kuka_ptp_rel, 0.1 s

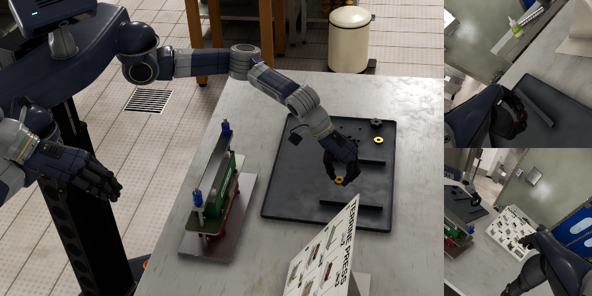R joints 83 97 -28 99 108 -100 7, 371 -325 391, 18 8 -98, 91 38 20, 96, tips 15 -12 123, 21 106 124, 4 106 125, -13 107 122, -28 104 102. L joints 36 80 -79 66 58 -62 29, 678 227 74, 1 1 -100, -100 3 -1, 18, tips 15 -28 124, 24 -61 126, 6 -60 125, -10 -41 58, -21 -40 52. Torso joints 585. Base. Camera 1066 -862 1151, -44 63 -64, 86 50 -10

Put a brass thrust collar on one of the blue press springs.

R: PTP_REL {A1 0.01, A2 -0.18, A3 -0.09, A4 0.19, A5 -0.08, A6 0.07, A7 0.00}
L: PTP_REL {A1 -0.39, A2 1.21, A3 0.10, A4 3.29, A5 -0.31, A6 -2.38, A7 3.39}
L: GRIP(3.0)
L: SET_thumb({thumb_x 0.0, thumb_y -1.8, thumb_z 0.0})
L: SET_middle({middle_x 0.2, middle_y 1.7, middle_z -0.1})
SET_torso({t1 1.1})
